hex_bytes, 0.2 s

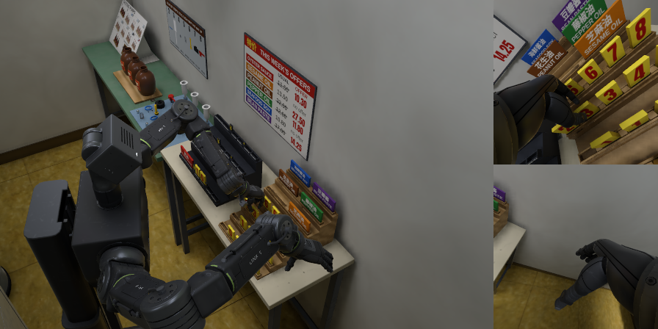R 157 938 662, 0 100 0, 98 0 19, 81, tips 13 -10 103, 18 89 104, 3 90 105, -11 90 102, -24 88 86. L 38 1223 1115, 0 100 0, -86 0 -52, 10, tips 13 -23 105, 13 -56 106, 6 -36 63, -8 -33 56, -18 -33 50. Base. Camera 1344, 0 67 74, 100 0 0

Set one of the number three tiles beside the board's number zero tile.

8008008008008008000008008008008008008008008008008008008008008008007FF7FD86C800800800FC07FF7CC80080D843801800800800800800800800800800800800800
